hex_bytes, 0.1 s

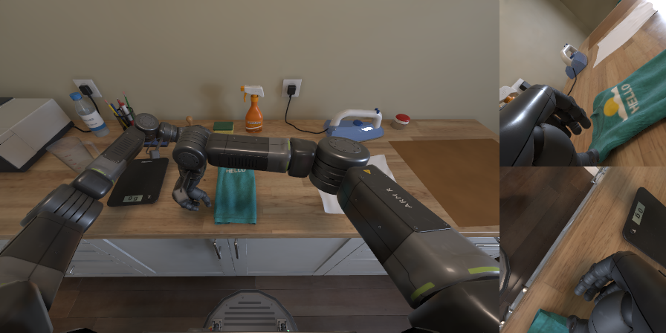R -144 491 287, 38 92 1, -92 38 3, 26, tips 15 26 124, 21 68 126, 4 68 125, -13 68 122, -27 70 109. L -157 492 525, 38 90 21, -90 41 -12, 26, tips 15 -26 124, 21 -67 125, 4 -67 125, -12 -68 122, -28 -70 110. Base. Head 0 48. Camera 1480, 0 74 67, 100 0 0

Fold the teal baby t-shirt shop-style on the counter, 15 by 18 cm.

8007FD7EE7D5800801BA38008008008008008008008008008008008008008008008037FC7F07D7807808B9B800800800800800800800800800800800800800800800800800800800800
